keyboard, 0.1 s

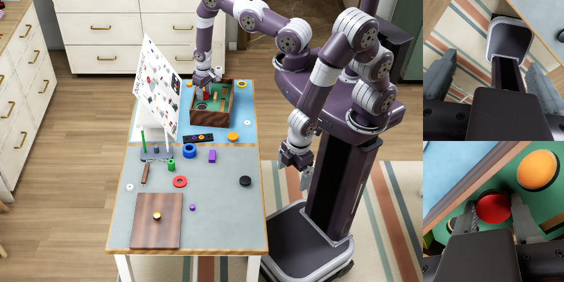R -40 1296 1596, 1 100 0, 61 -1 79, 45. L 245 1073 930, 1 100 0, -54 0 84, 94. Base. Camera 2190, 0 70 71, 100 0 0

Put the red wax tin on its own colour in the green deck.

R> z15
